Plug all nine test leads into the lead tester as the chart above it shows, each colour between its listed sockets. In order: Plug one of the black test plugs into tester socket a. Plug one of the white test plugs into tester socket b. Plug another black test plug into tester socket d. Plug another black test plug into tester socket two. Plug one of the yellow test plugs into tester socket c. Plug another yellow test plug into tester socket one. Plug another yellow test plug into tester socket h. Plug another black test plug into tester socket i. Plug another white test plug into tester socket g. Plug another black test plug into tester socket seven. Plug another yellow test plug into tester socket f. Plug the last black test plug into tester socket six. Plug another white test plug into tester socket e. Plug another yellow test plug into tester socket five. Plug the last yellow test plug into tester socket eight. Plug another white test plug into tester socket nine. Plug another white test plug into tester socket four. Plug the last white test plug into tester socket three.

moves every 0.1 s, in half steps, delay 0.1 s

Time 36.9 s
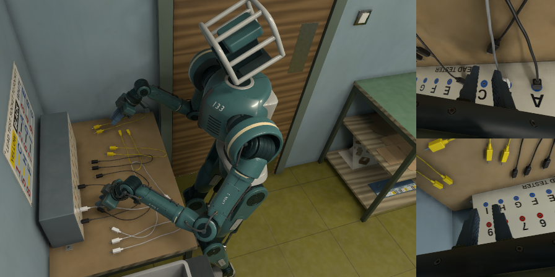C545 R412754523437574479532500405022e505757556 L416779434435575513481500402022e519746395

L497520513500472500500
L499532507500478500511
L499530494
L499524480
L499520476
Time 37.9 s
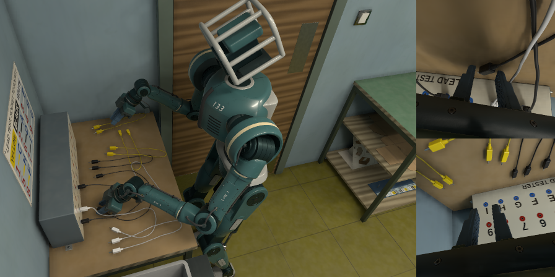C545 R412754523437574479532500405022e505757556 L416792431433574500500500400033e521750401

hold
L500504500500500500467
hold
hold
hold
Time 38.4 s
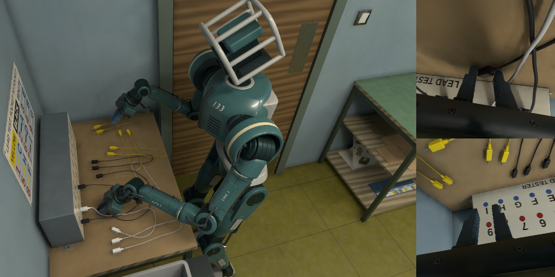C545 R412754523436574479532500405022e505757556 L416792431433574499500500400018e521750401

hold
hold
hold
hold
L501470502e492494488
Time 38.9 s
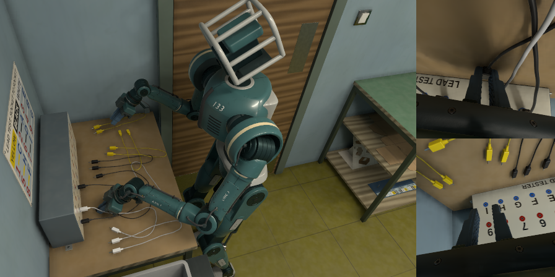C545 R412754523436574479532500405022e505757556 L416792431433574499500500400012e521750401

L501436502502498499500e488488484
L498410496500490500500
L501406493500482500500
L502406490500474500500
L503410487500470500500
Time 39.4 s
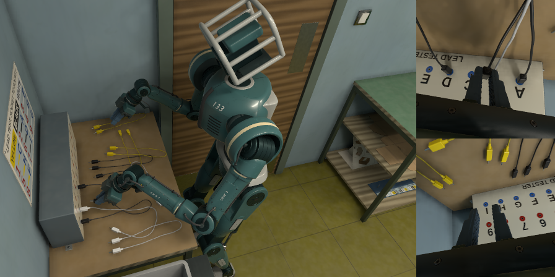C545 R412754523436574479532500405022e505757556 L416771430434574492512500401012e517747401

L495420485500468500500
L485436483500470500500
L471478481499480498500
L464514482
L475520490500498500500
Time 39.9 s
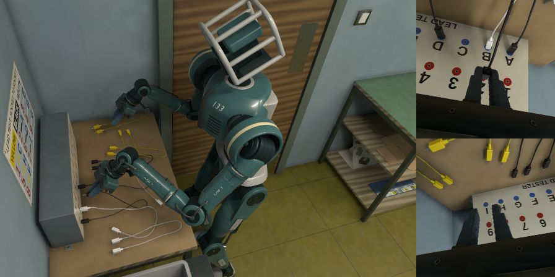C545 R412754523437574479532500405022e505757556 L411760426437575478532500405012e509744406

hold
L498500501
L500500500
hold
L496500500
L488498499
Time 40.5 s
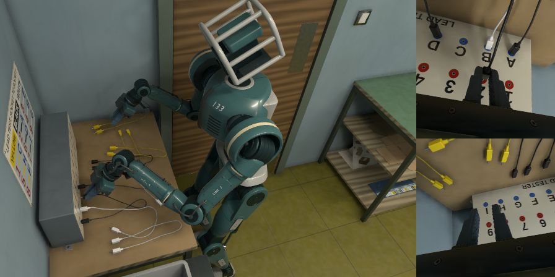C545 R412754523437574479532500405022e505757556 L410761425437575478533500405012e508744406

L485498496
L484498495
L479500493
L476500492
L469498491498500505500
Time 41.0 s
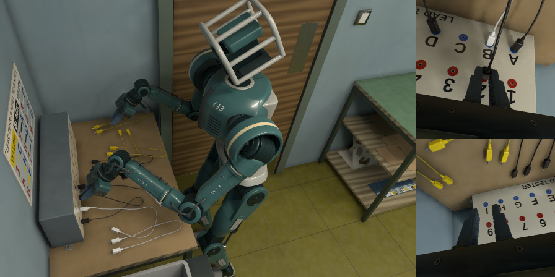C545 R412754523436574479532500405022e505757556 L406761424437575478533500406012e505741407

L465498488e485486496
L469498491
hold
hold
hold
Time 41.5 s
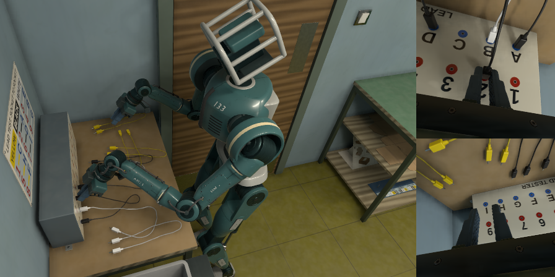C545 R412754523436574478532500405022e505757556 L404761423438575478533499406012e503740407

L489500496
L500500500500502504500
L503500501
hold
L501500502500500500500
